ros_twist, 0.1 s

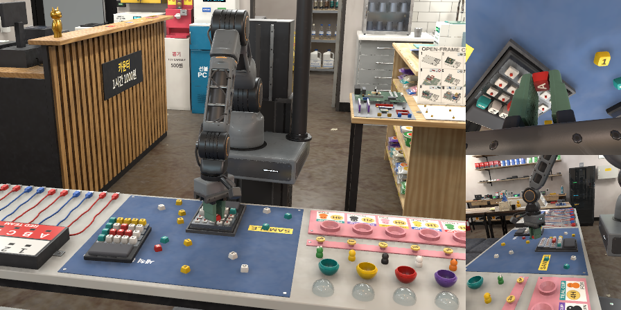R 479 36 63, 1 0 -100, 86 -52 1, 17. Base. Camera 1700 434 651, -91 -26 -31, -28 96 0

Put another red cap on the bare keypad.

twist: {linear: {x: -0.071, y: 0.012, z: 0.004}, angular: {x: 0.04, y: 0.05, z: -1.98}}
gripper: {position: 0.014}
cmd_vel: {linear: {x: 0.000, y: 0.000}, angular: {z: 0.00}}
